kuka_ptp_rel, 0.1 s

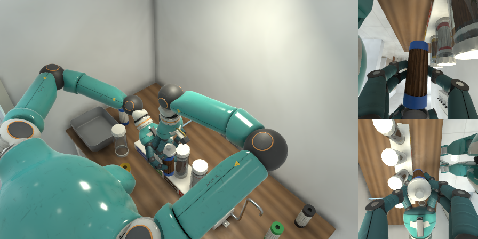R joints 118 50 -86 115 -68 78 98, 353 -41 313, 0 1 -100, -98 20 0, 39, tips 0 -27 144, 12 28 146, -12 28 146. L joints 77 57 -74 116 -60 36 40, 355 -38 233, -17 -82 -55, 98 -20 0, 33, tips 0 24 144, 12 -27 146, -12 -25 146. Torso joints 479. Base. Camera -143 -412 1128, 56 38 -73, 60 -80 4

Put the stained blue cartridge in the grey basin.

R: PTP_REL {A1 0.08, A2 0.08, A3 0.08, A4 0.00, A5 0.12, A6 0.10, A7 -0.03}
R: GRIP(23.8)
L: PTP_REL {A1 -0.05, A2 -0.04, A3 -0.08, A4 0.00, A5 -0.08, A6 -0.08, A7 -0.02}
L: GRIP(17.9)
